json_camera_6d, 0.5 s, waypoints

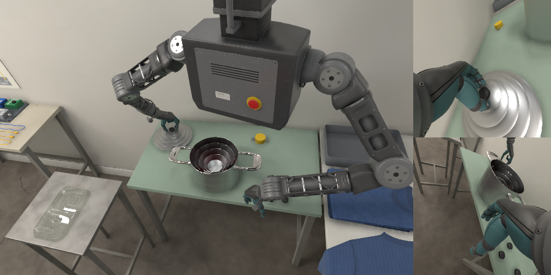R 201 290 1121, 21 78 60, -52 -43 74, 79, tips 15 0 124, 21 93 125, 4 94 126, -12 94 122. L -211 -54 1621, 12 71 70, -93 33 -18, 41, tips 15 -19 124, 24 -75 125, 6 -75 125, -10 -40 65. Base. Camera 1171, -11 -70 -71
{"right": {"position": [0.201, 0.290, 1.121], "rotation": [-0.827, 0.463, -0.318, -0.523, -0.427, 0.737], "gripper": 0.079, "thumb": [0.015, 0.000, 0.124], "index": [0.021, 0.093, 0.125], "middle": [0.004, 0.094, 0.126], "ring": [-0.012, 0.094, 0.122]}, "left": {"position": [-0.211, -0.054, 1.621], "rotation": [0.358, 0.625, -0.694, -0.926, 0.333, -0.178], "gripper": 0.041, "thumb": [0.015, -0.019, 0.124], "index": [0.024, -0.075, 0.125], "middle": [0.006, -0.075, 0.125], "ring": [-0.010, -0.040, 0.065]}, "base": [0.000, 0.000, 0.000]}

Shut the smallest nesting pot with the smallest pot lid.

{"right": {"position": [0.201, 0.290, 1.121], "rotation": [-0.827, 0.464, -0.318, -0.523, -0.428, 0.737], "gripper": 0.079, "thumb": [0.015, 0.000, 0.124], "index": [0.021, 0.093, 0.125], "middle": [0.004, 0.094, 0.126], "ring": [-0.012, 0.094, 0.122]}, "left": {"position": [-0.209, -0.056, 1.622], "rotation": [0.992, -0.116, -0.051, 0.046, 0.705, -0.708], "gripper": 0.041, "thumb": [0.015, -0.018, 0.124], "index": [0.024, -0.075, 0.125], "middle": [0.006, -0.076, 0.125], "ring": [-0.010, -0.041, 0.065]}, "base": [0.000, 0.000, 0.000]}
